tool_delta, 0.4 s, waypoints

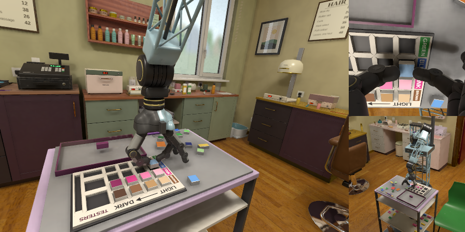R -44 291 458, 3 100 1, 86 -3 51, 20, tips 0 -24 158, 30 103 172, 0 20 160, -30 103 172. Base. Camera 329, 2 28 96, 100 -8 0

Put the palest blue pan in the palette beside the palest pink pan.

R500500509500500500496t500502499i500509495m500498500r500508494 B500500500
